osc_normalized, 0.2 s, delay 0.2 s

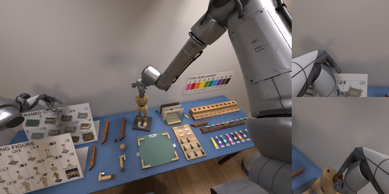R 668 -111 338, 0 0 -100, 99 13 0, 11, tips 15 31 134, 16 68 136, 7 48 68, -12 47 60. L 671 377 341, 15 -56 -81, -96 -28 2, 34, tips 13 -16 134, 17 -86 136, 7 -47 80, -11 -43 71. Base. Head -13 42. Camera 138 -17 805, 72 -17 -67, -23 -97 0

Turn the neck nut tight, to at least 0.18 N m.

[0.000, 0.000, 0.000, 0.000, 0.000, 0.000, 1.00, 0.000, 0.000, 0.000, 0.000, 0.000, 0.000, 0.000, 0.000, 0.000, 0.000, 0.000, 0.000, 0.000, 0.000, 0.000, 0.000, 0.000, 0.000, 0.33, 0.000, 0.000, 0.000, 0.000, 0.000, 0.000, 0.000, 0.000, 0.000, 0.000, 0.000, 0.000, 0.000, 0.000, 0.000, 0.000, 0.000]
